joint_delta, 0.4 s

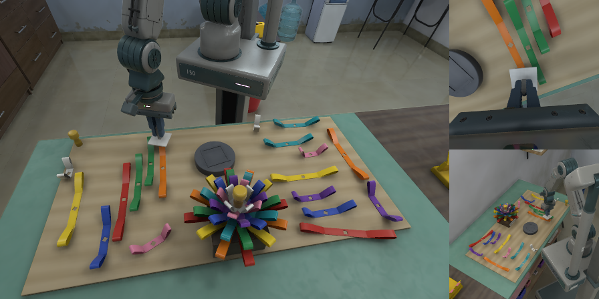R joints 1 32 -1 123 2 26 -17, 476 -16 84, 0 0 -100, 22 -98 0, 8. Torso joints 592. Base. Camera 866 318 545, -64 -22 -74, -36 93 4

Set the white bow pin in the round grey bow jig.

R391498533509461493515492 B500500500
